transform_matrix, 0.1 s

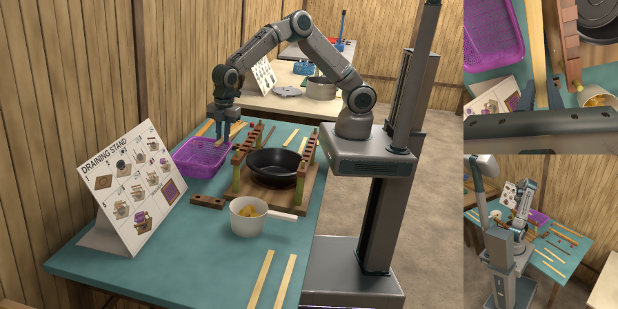R 589 232 215, 0 0 -100, -91 42 0, 19. Base. Camera 552 1534 771, 0 -90 -43, -100 -2 4
matrix: -0.419 -0.908 0.004 0.589 -0.908 0.419 0.001 0.232 -0.003 -0.003 -1.000 0.215; gripper: 0.019
base: 0.000 0.000 0.000

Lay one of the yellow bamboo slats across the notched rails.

matrix: -0.640 -0.769 -0.002 0.570 -0.769 0.640 -0.006 0.233 0.006 -0.002 -1.000 0.232; gripper: 0.010
